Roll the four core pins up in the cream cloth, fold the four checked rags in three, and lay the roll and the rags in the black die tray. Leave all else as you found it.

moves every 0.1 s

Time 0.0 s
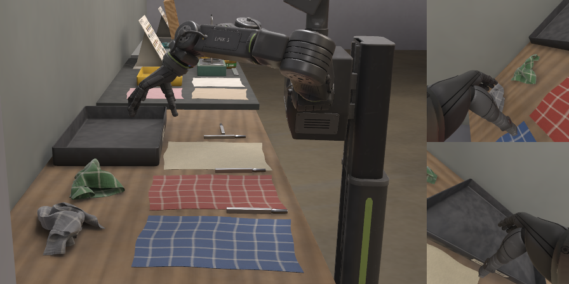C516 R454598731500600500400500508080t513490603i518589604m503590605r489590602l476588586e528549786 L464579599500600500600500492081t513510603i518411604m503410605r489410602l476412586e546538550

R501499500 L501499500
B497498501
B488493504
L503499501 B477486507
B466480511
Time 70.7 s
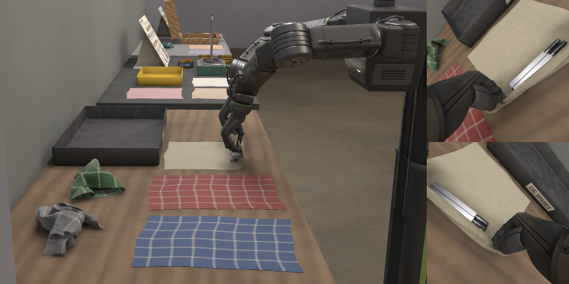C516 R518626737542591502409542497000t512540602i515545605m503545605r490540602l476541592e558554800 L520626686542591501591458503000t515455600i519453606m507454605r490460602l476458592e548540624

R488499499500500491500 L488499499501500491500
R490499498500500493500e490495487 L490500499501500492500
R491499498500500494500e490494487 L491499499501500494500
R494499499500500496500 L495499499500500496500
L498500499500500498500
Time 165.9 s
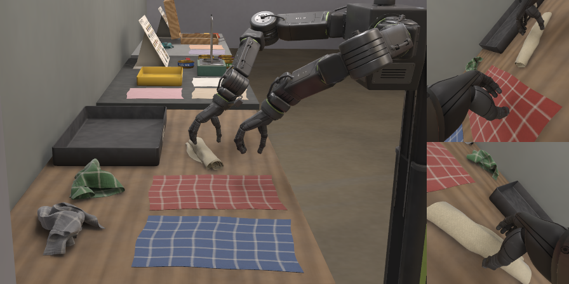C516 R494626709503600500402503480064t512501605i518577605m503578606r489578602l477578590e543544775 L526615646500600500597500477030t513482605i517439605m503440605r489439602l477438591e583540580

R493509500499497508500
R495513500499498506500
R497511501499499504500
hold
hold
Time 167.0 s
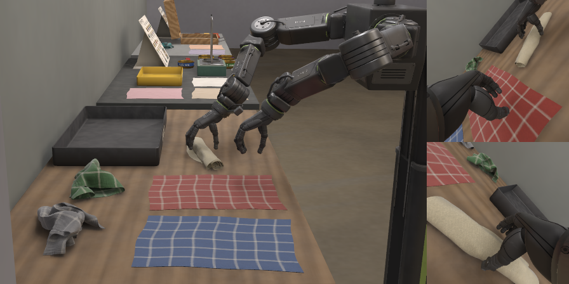C516 R492632709495600498403495477069t512498605i518580606m503580606r489580602l477580590e544548774 L526615646500600500597500477030t513482605i517439605m503440605r489439602l477438591e583540580

R501507501
R501507501
R501507501
R501506501
R502506501
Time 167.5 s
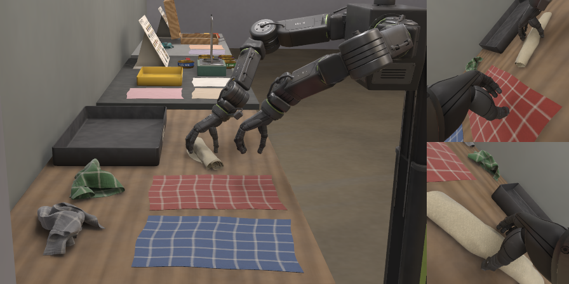C516 R492635709495600498403495477069t512498605i518580606m503580606r489580602l477580590e544551773 L526615646500600500597500477030t513482605i517439605m503440605r489439602l477438591e583540580

R502505501501500500500
hold
R501501501
hold
R501500500
hold
Ri500499500m500499500r500499500l500498501
Rt500504500i500496500m500496500r500495500l500495502
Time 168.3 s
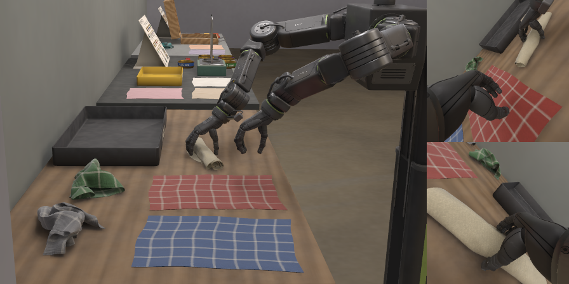C516 R492636709495600499403495477069t512498605i518580606m503580606r489580602l477580590e544552773 L526615646500600500597500477030t513482605i517439605m503440605r489439602l477438591e583540580

R501499501499500501500
Ri500496500m500495500r500495500l500495501
Rt500503500i500496500m500495500r500495500l500495500
Rt500503500i500496500m500495500r500495500l500496500
Rt500503500i500496500m500495500r500495500l500496500
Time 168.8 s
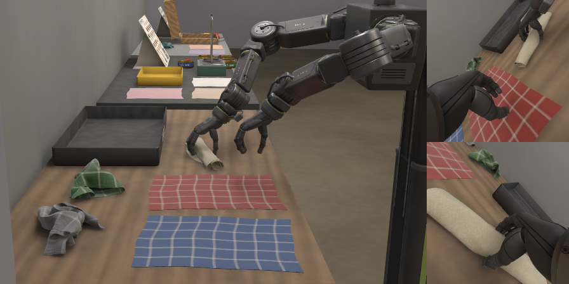C516 R492636709494600498403494477057t512503605i518573606m503573606r489572602l477571592e544552773 L526615646500600500597500477030t513482605i517439605m503440605r489439602l477438591e583540580

Rt500503500i500496500m500495500r500495500l500495500
Rt500503500i500496500m500495500r500495500l500495500
Rt500503500i500496500m500495500r500495500l500496500
Rt500503500i500495500m500494500r500495500l500495500
Rt500503500i500495500m500494500r500495500l500495500
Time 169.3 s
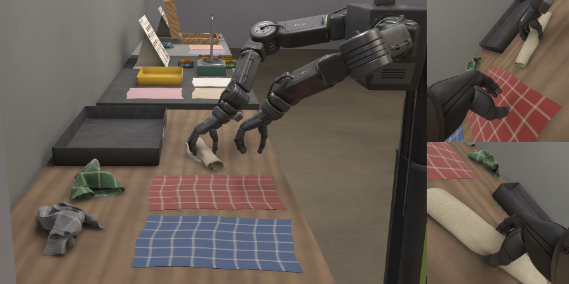C516 R492636709494600498403494477047t512507605i518567606m503565606r489565602l477564592e544552773 L526615646500600500597500477030t513482605i517439605m503440605r489439602l477438591e583540580

Rt500504500i500495500m500494500r500495500l500495500
Ri500494500m500494500r500495500l500495500
Rt500504500i500494500m500494500r500495500l500495500
Ri500494500m500493499r500494500l500495500
Rt500505500i500494500m500493499r500494500l500495500
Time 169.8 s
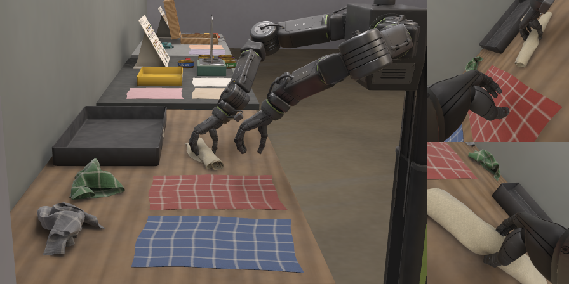C516 R492636709494600498403494477040t513507605i518559606m503559606r489559603l477557592e544552773 L526615646500600500597500477030t513482605i517439605m503440605r489439602l477438591e583540580

Rt500500499i500494500m500493499r500494500l500495500
Ri500493500m500493499r500493499l500495500
Rt500501500i500492499m500493499r501493499l500495500
Ri500492499m500493499r501493499l500495500
Ri500491499m500493499l500494500
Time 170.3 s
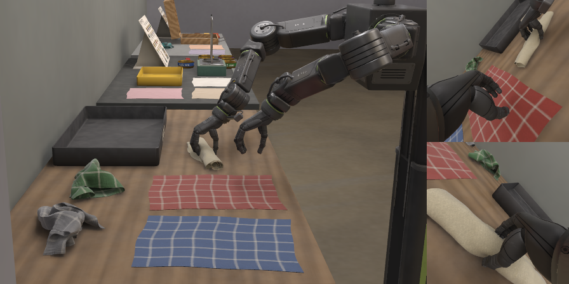C516 R492636709494600498403494477039t513502604i518553606m503553606r489552603l477550592e544552773 L526615646500600500597500477030t513482605i517439605m503440605r489439602l477438591e583540580

Rt499503500m500493499r500494500l500494500
Ri500497499m500493499r500494500l500494500
Rt499503500m500493499r500494499l500494499
Rt499508500i499493498m501496498r500493499l501498499
Rt499518500i499488497m501495497
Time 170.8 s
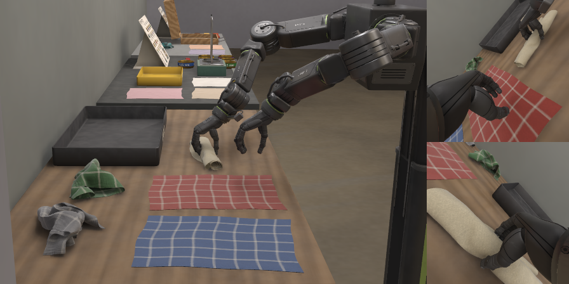C516 R492636709494600498403494477038t515499604i518551606m503549607r489547603l476543592e544552773 L526615646500600500597500477030t513482605i517439605m503440605r489439602l477438591e583540580

Rt499527498i499484494m501493495r501494498l501500500
Rt499530498i499483494m500492496r502493497
hold
hold
hold
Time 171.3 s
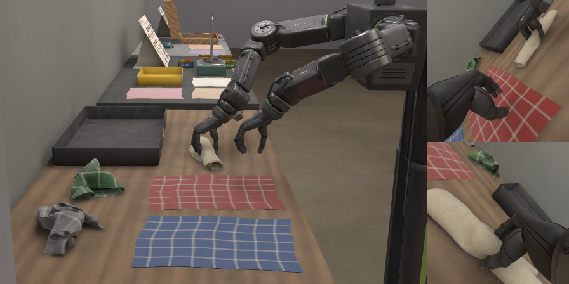C516 R492636709494600498403494477036t515499604i518549606m503548605r490546603l477543592e544552773 L526615646500600500597500477030t513482605i517439605m503440605r489439602l477438591e583540580

Rr500494497
hold
hold
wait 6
R506499501500501500500
R511496501501502499500
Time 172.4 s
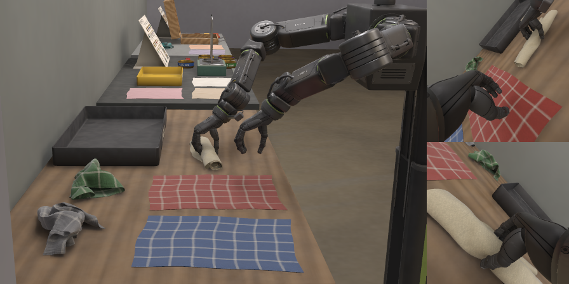C516 R492636709494600498403494477036t515499604i518549606m503548605r488546603l477543592e544552773 L526615646500600500597500477030t513482605i517439605m503440605r489439602l477438591e583540580

R516495501501503499500i498485493
R519495501
R521496501500502500500t499530497e501499504
R524497501500502500500e501498504
R525496502
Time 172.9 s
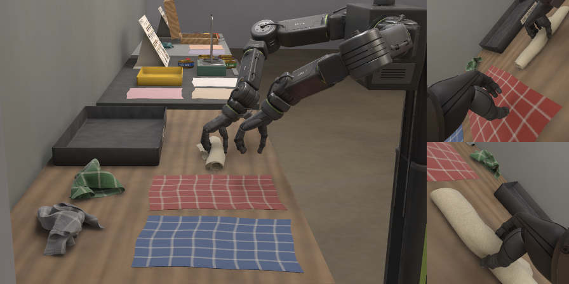C516 R500634709495600499402495481036t516500604i516550606m502548606r488545603l477543592e545551776 L526615646500600500597500477030t513482605i517439605m503440605r489439602l477438591e583540580

R526497502500502500500
R526498502500502500500i500483494
R527499501
R526499501500502499500t499530497i501482494m501491497l500498500
R524499501t499532495i501479493m501489496l500497500
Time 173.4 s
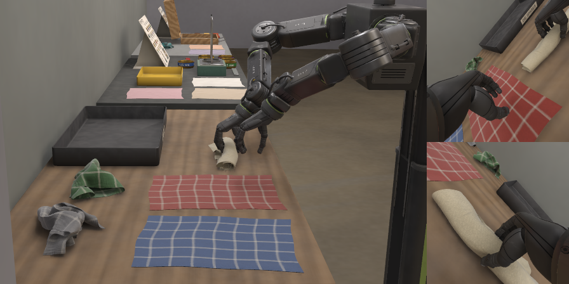C516 R511634710494600499402494483034t516502605i519549607m503548606r489544602l477542592e546552779 L526615646500600500597500477030t513482605i517439605m503440605r489439602l477438591e583540580

R522499501m501488496e501501502
R519500501500501499500t499533495i496479492m501488496e500500500
Rt499533495i497478491m502487495
R507501501t499534494i497477490m503486494
Rt499535494m503485494
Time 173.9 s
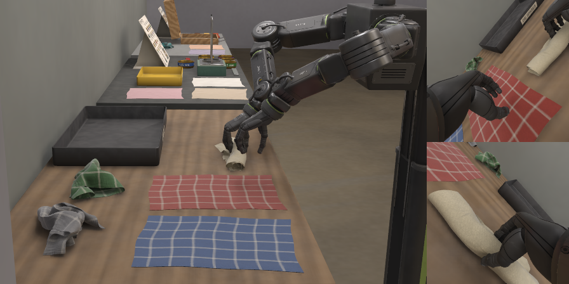C516 R516634710495600499401495485032t516502605i519548607m504547607r489542601l477540592e546553779 L526615646500600500597500477030t513482605i517439605m503440605r489439602l477438591e583540580

hold
R502501501t499537494m500484494
R502501501500500500500
Rt500536493i497484492m500486493
Rt500537493
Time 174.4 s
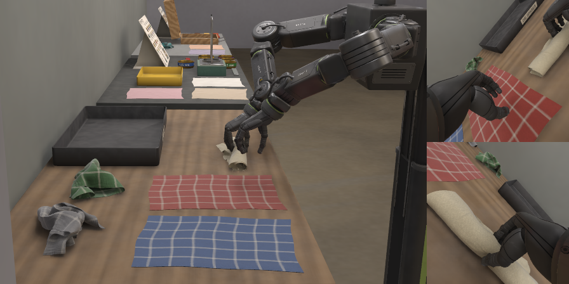C516 R516633710494600500401494484027t515503605i518542605m502544608r489541601l477540592e546553779 L526615646500600500597500477030t513482605i517439605m503440605r489439602l477438591e583540580

hold
hold
Rt500538492
R499501501500500497500
R498499502500500492500
R496497502500500486500
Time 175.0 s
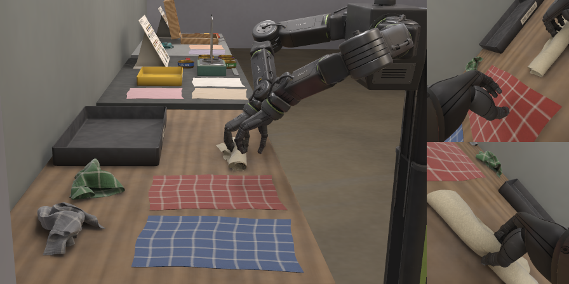C516 R516633710497600500401497485027t516504605i518542606m503545608r489541601l477540592e546552779 L526615646500600500597500477030t513482605i517439605m503440605r489439602l477438591e583540580

R494494502501500482500i498483492
R493493501501500480500
R493492500500500480500
R493493499500500480500e495485490
R494493500500500480500
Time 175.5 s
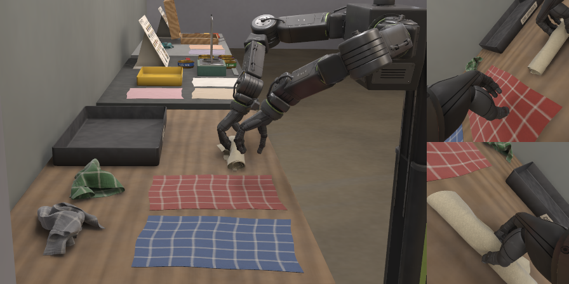C516 R515632710522597501404522485026t516506604i518545606m503545609r489542601l477540592e545546777 L526615646500600500597500477030t513482605i517439605m503440605r489439602l477438591e583540580

R495494500500500483500
R497495499500500489500
R499496500
hold
hold
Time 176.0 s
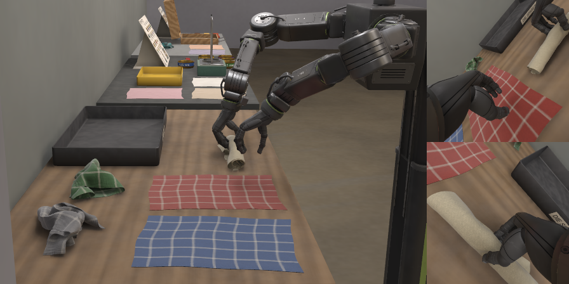C516 R513631710540592501409539485025t516507605i519545606m503543608r489542601l477540592e544545775 L526615646500600500597500477030t513482605i517439605m503440605r489439602l477438591e583540580

hold
hold
hold
hold
R499498501500500494500
